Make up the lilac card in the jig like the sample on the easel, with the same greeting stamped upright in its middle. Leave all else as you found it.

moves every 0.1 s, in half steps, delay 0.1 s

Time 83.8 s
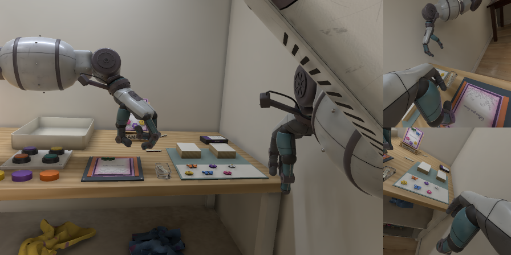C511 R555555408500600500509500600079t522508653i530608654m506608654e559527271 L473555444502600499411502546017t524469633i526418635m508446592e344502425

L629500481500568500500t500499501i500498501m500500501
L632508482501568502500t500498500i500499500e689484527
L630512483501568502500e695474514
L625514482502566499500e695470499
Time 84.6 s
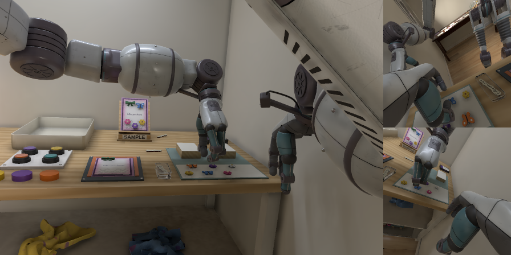C511 R556555408500600500509500600079t522508653i530608654m506608654e559527271 L518558437500600497473503596016t524468633i526416635m508446593e409494428

L513502502502508499500e522478503
Le501490504
hold
hold
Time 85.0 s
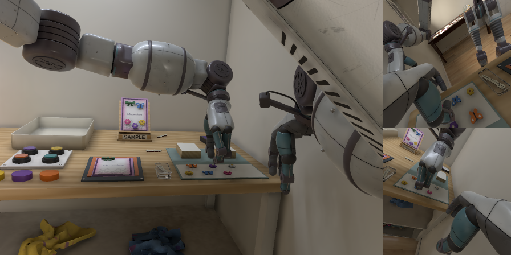C511 R555555408500600500509500600079t522508653i530608654m506608654e559527271 L520559438500600498479502598016t524468633i526416635m508446593e417488427

hold
hold
hold
L489526500
L481552501
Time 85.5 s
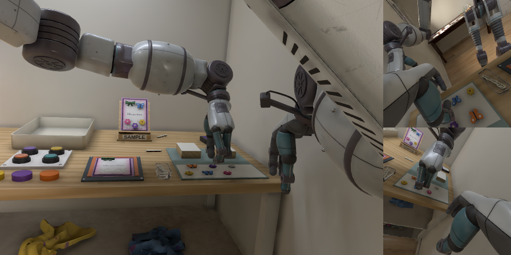C511 R555555408500600500509500600079t522508653i530608654m506608654e559527271 L521559437500600498479502598016t524468633i526416635m508446593e417489427

L482560502
L492544503
L500524500
hold
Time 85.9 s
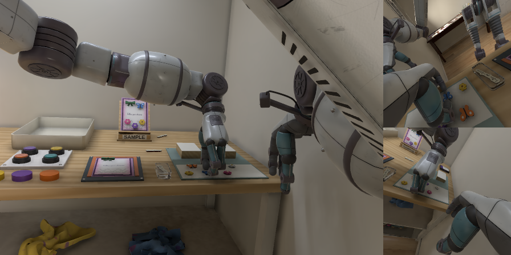C511 R555555408500600500509500600079t522508653i530608654m506608654e559527271 L518568438500600498479502598016t524468633i526416635m508446593e416493426

hold
Lt500500501
Li500499501
Lt500497501i500502501
Lt500495501i500504501
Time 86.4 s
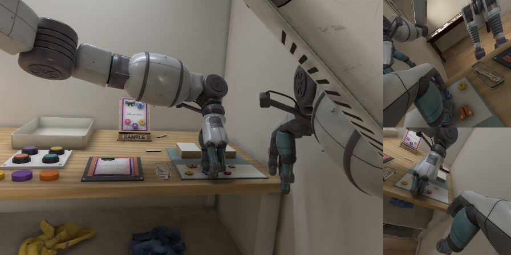C511 R555555408500600500509500600079t522508653i530608654m506608654e559527271 L518569438500600498479502598016t524467633i526417635m508446593e416494425

hold
Lt500497500i501504500
Li501505501
Lt500503500
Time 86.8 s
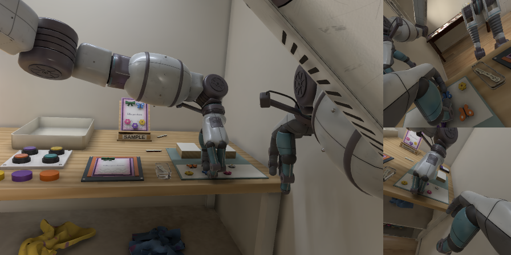C511 R555555408500600500509500600079t522508653i530608654m506608654e559527271 L518569438500600498479502598009t524463633i526421635m508446593e416494425

Li500504500
Lt500500499i499500500m500500499
Lt500497499i500501499m500500496
hold
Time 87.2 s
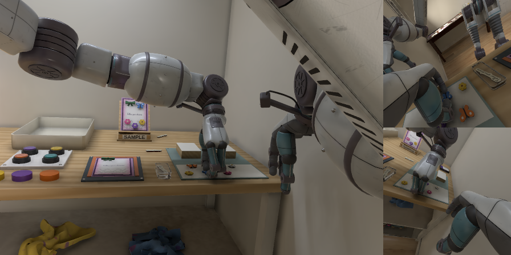C511 R555555407500600500509499600079t522508653i530608654m506608654e559527271 L518569437500600498479502598009t524465632i527424634m508446592e417494425

L499502503t500497500i500502500m500500496
L498498501m500500496
L498494501i500503500m500500496
L500492500t500497499m500500496
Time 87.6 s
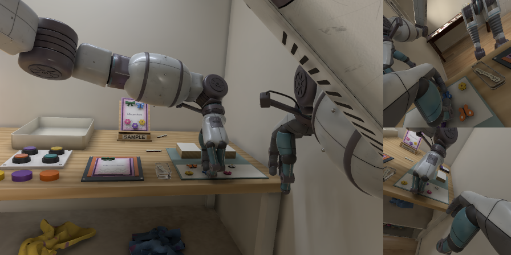C511 R555555408500600500509500600079t522508653i530608654m506608654e559527271 L518569437500600498479502598008t524463633i526424635m508445587e416494425

L500486500i500504499m500500496e496488508
L500476500m500500496e495484508
L487460505t501496499m500499497e476482517
L464448507e451482524
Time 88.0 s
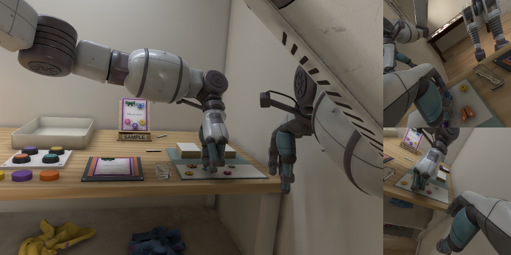C511 R555555408500600501509499600079t522508653i530608654m506608654e559527271 L517564438500600498479502598007t524463633i527426635m508445581e414491428

L430452513i501503499e418488532
L399462520e390492531
L377482524e375500526
L370492524e373502519
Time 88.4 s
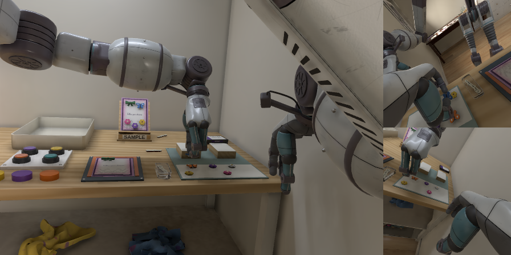C511 R555555408500600501509499600079t522508653i530608654m506608654e559527271 L502556440501600499479501598007t524462633i527426635m508444581e400489432

L372502523e378504510
L372510523e384504504
L374516522e389502498
L378522521e397504493
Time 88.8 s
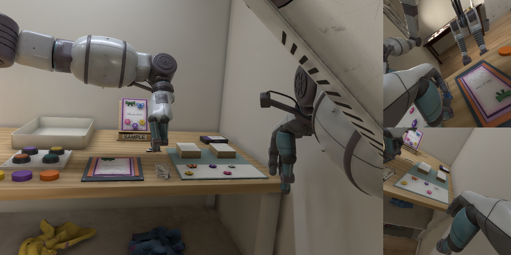C511 R555555408500600501509499600079t522508653i530608654m506608654e559527271 L477557445501600498479502598007t524462633i527426635m508444581e375489435

L396524519e416504490
L422518513
L452510509
L478506504
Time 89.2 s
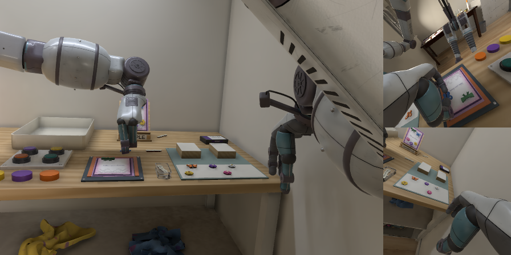C511 R555555408500600501509499600079t522508653i530608654m506608654e559527271 L457561448501600498479502598007t524462633i527426635m508444581e357490433

hold
hold
hold
hold
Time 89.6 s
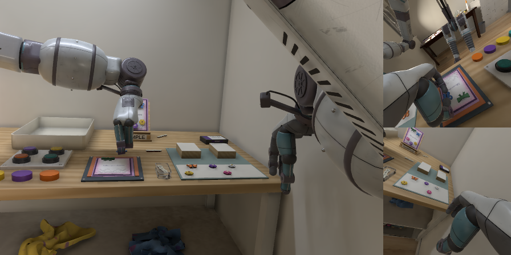C511 R555555408500600500509500600079t522508653i530608654m506608654e559527271 L456561449500600497479503598007t524462633i527426635m508444581e355490433

L501516502500496500500
L501532504500492500500
L499536503
L500526500
L500512500
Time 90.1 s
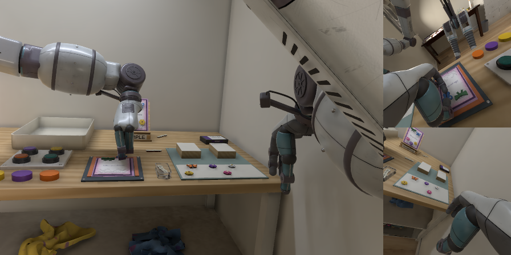C511 R555555408500600500509500600079t522508653i530608654m506608654e559527271 L456566449500600497475503597007t524462633i527426635m508444581e355493432

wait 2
L500504500
hold
Lt500498500i500502500
Lt500501500i500501500
